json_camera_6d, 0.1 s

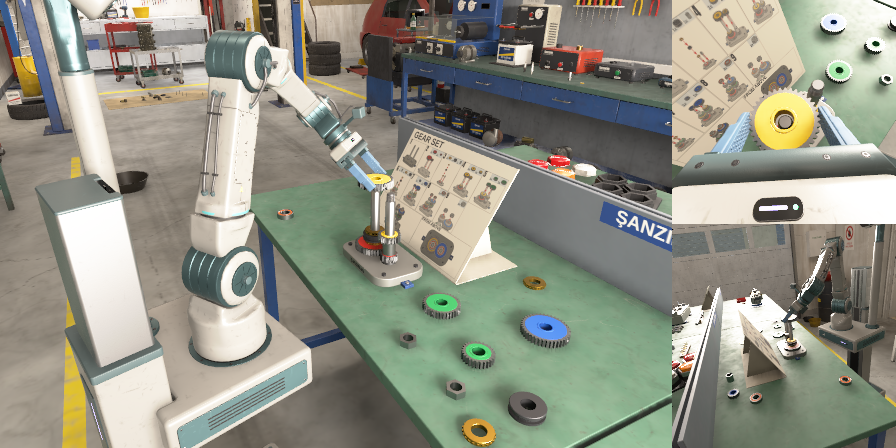R 96 -111 1218, 67 73 8, -34 41 -85, 86. Base. Camera 644, -2 -90 -43
{"arm": {"position": [0.096, -0.111, 1.218], "rotation": [0.655, -0.543, -0.526, -0.341, 0.409, -0.847], "gripper": 0.086}, "base": [0.000, 0.000, 0.000]}

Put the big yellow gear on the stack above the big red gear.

{"arm": {"position": [0.095, -0.096, 1.225], "rotation": [0.653, -0.544, -0.526, -0.341, 0.409, -0.846], "gripper": 0.075}, "base": [0.000, 0.000, 0.000]}
